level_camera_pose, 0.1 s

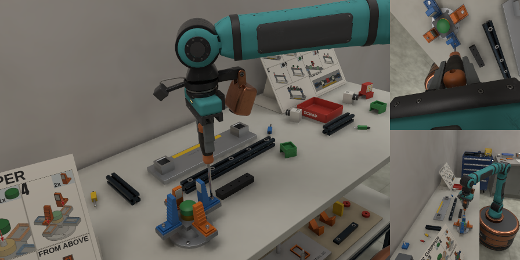R -11 399 688, 0 100 0, -31 0 95, 31. Camera 620, -4 47 88, 100 9 0
R497600422500600500469500595031

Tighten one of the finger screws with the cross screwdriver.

R497599422500600500425500566022
